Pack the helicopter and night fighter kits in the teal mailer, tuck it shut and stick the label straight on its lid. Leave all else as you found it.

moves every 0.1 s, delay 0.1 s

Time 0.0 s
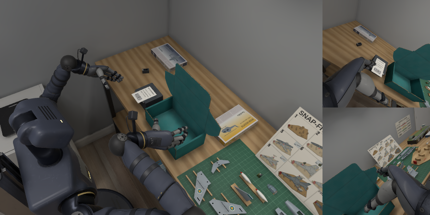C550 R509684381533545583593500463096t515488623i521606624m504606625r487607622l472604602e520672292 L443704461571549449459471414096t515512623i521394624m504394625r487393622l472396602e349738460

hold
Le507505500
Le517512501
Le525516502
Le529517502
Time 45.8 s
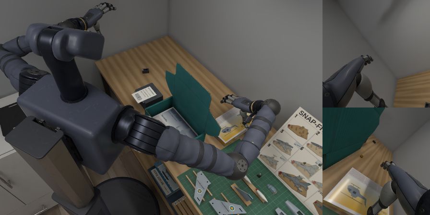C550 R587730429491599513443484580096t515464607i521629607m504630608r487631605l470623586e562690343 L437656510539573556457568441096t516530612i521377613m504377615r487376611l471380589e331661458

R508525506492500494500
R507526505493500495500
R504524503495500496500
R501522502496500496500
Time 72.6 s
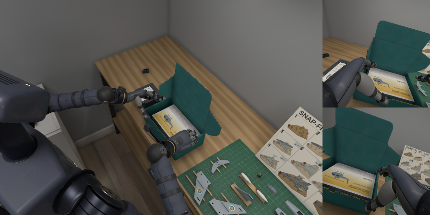C550 R522721389506587548587472540096t515488623i521606624m504606625r487607621l472605602e520709282 L490714428568565466448510415096t515513623i521399626m504394625r487393622l472397603e365705425

R532489483519512513500e499488465 L499514497520512511500
R533489484519512513500e497489469 L500515496519512511500
R533489487518512513500e494494476 L500514495519512511500
R532489491518512513500e492499484 L499514495519512511500
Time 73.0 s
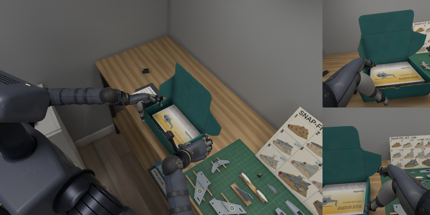C550 R536716382500571571597483517096t515488623i521606624m504606625r487607621l472605602e519704266 L489721426550584477430523432096t515513623i521399626m504394625r487393622l472397603e368698430

R531490496518512513500e491505493 L499515495519511511500
R530490502519512514500e490512503 L499515495519511511500
R530490509519512514500e490517514 L499515495520511511500
R529490516518511514500 L499518495517510510500
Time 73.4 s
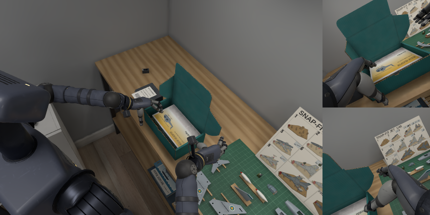C550 R550710382502548588600502497096t515488623i521606624m504606625r487607621l472605602e516706263 L488728425532595497416527453096t515513623i521399626m504394625r487393622l472397603e372694433

R527491521518510514500 L499526496511507506500
R522492521516508512500 L499530498506504503500
R515495515511506508500 L499525499
R506496513506504504500 L500516500
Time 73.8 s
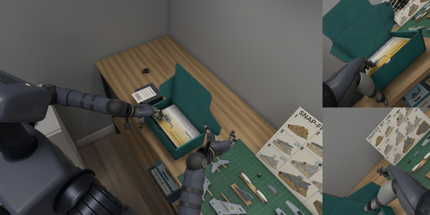C550 R561705391507525596596524487096t515488623i521606624m504606625r487607621l472605602e512714274 L488739424524597509410526465096t515513623i521399626m504394625r487393622l472397603e375696432

R493498519503502502500 L500509499500500500500i500495498
R484500523e494509524 L499509499
R483501521 Li501496499
R484500512 Li501496498
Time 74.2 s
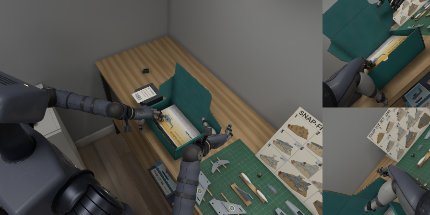C550 R557704399509522597595527486096t515488623i521606624m504606625r487607621l472605602e509718284 L488741424526596510410528466096t515513623i520396625m503392624r487393622l472397603e375698431

R483499496 L500507500m501503502
R477499483 Li501497499m501504502
R468500480e485505479
R461501484 Lm501505502
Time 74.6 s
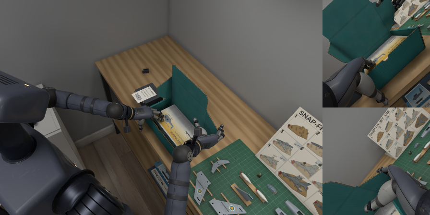C550 R547704396509522597595527485096t515488623i521606624m504606625r487607621l472605602e505721284 L488741424527596510410529466096t515513623i521394624m504391625r487393622l472397603e374698431

R456501492 Lm501506502
R455501503 Li500501500
R462500517i499498501e479513520 Li499502501m501507502
R471499527i499499500e486510530
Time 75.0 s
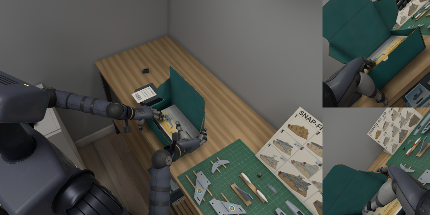C550 R529704394509522597595527485096t515488623i521606624m504607625r487609621l472605602e494726280 L488741424527596510411529466096t515512623i522393624m504391625r487393622l472397603e374698431

R479498532e490507535 Lm500508502
R487498534i500499500
R496498536 Lm501508502
R504500536i501498501m500497500 Li500501500m501509502
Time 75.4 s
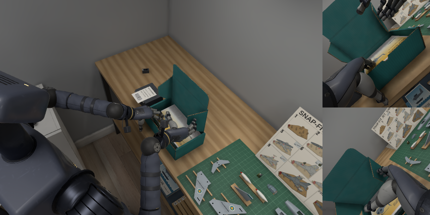C550 R521703407509522597595527485096t515488623i521607623m504608625r487607621l472605602e489729295 L488741424527596510411529466096t515513623i521393624m504391625r487393622l472397603e375698431

R511501533i501498501e508494528
R515502528m500499500 L500507500m501510502
R517503522i500497501m500501500e512493516 Lm501510503
R516503517e515492510 Li500502501m501511503
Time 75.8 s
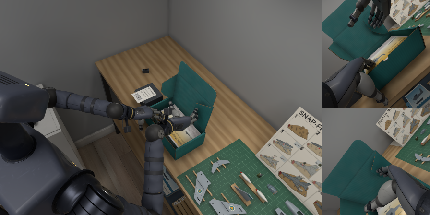C550 R525703420509522597595527485096t515488623i521606624m504605625r487607621l472605602e491727308 L488741424527596510411529466096t515513623i521394624m504392625r487393622l472397603e375698431

R513503511e512494505
Li500500501
R501501499 Lm500511502
R494500492i500501499
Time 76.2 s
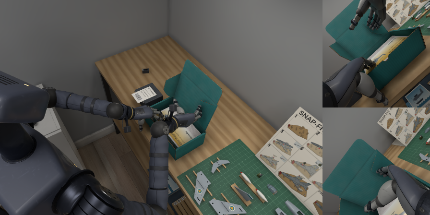C550 R529703423509522597595526485096t515488623i521604625m504606625r487607621l472605602e495725311 L488741424527596511411529466096t515513623i521395624m504392625r487393622l472397603e375698431

R486498481i500501499 Lm500512502
R479497471i500500499e492507476
R477497465i500497501e492507470 Li501499500
R479499463i500496502e490506467 Li501498499
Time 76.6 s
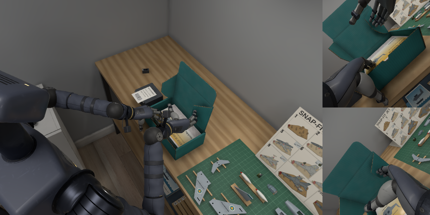C550 R522702414509522597595527485096t515488623i521603624m504606625r487607621l472605602e492727304 L488741424527596510411529466096t515513623i521395625m504392625r487393622l472397603e375698431

R482499465i500494502e490505467 Lm501512501
R487499472i500500501e493502473 Li500499500
R493500486i500505499 Lm501513502
Ri500507498
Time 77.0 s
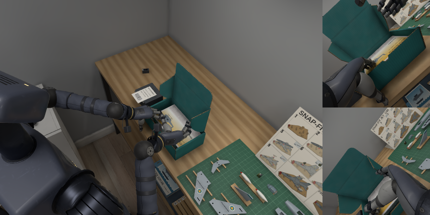C550 R515702400509522597595527485096t515488623i521600626m504606625r487607621l472605602e488729291 L488741424527596510411529466096t515513623i522393624m504393625r487393622l472397603e375698431

R500501501
hold
hold
Lm500513502
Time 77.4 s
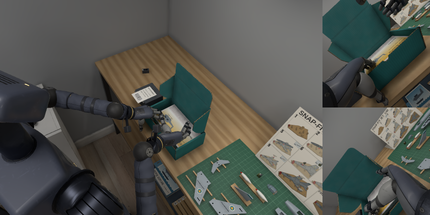C550 R515702399509522597595527486096t515488623i521602625m504606625r487607621l472605602e488729290 L488741424527596510411529466096t515513623i521394624m504393625r487393622l472397603e375698431

R502501501
Lm500514502
R501501501
hold
hold
Lm500514503
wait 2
Lm501514502
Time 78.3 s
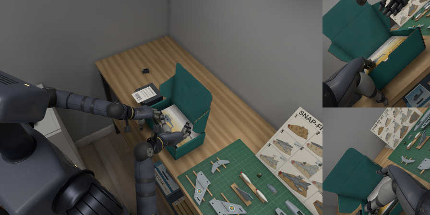C550 R515702399509522597595527486096t515488623i521603625m504606625r487607621l472605602e488729290 L488741424527596511411529466096t515513623i521394624m504393625r487393622l472397603e375698431

hold
hold
Lm501514502
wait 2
R500496501497499497500t500513501i500494500m500492500r500492500l500495503
R500491502495498494500t500517501i500490500m500487500r500487500l500492504
R501483504491497489500t500516501i500489500m500487500r500488500 Lm500515502
R501476506487496484500t499514500i500490499m500488500r500488500l501492504
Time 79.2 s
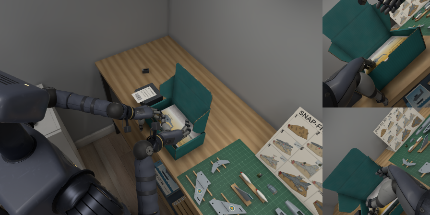C550 R515699400508527596597520486078t516502624i521594626m504596625r487597621l472598605e490728291 L488741424527596511411529466096t515513623i521394624m504393625r487393622l472397603e375698431

R503472508485496481500t500507500i500489500m500488500r500487500l500499501e530486526
R504472509485495481500t500506500i500489500m500488500r500488500l500493503e533482526
R506473510485495481500t500504500i500494500m500495500r500495500l500491502e532480526
R508473511484495480500t499500500i500499500m500501500r500497500l500488502e530478525
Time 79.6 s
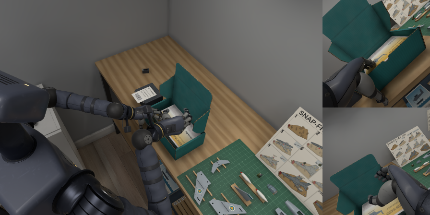C550 R516688403512544589599489492054t515512624i521581625m504582625r487582621l472592608e502723301 L488741424527596511411529466096t515513623i521394624m504394625r487393622l472397603e375698431

R510475513484494480500t500508500i500497500m500499500e528474523
R512477515484494481500t500501500i500499500m500497500l500499500e528473519
R515479515485494481500t501508500i500495500l500499500 Lm501514501
R516481516485494481500t500498500i500501500
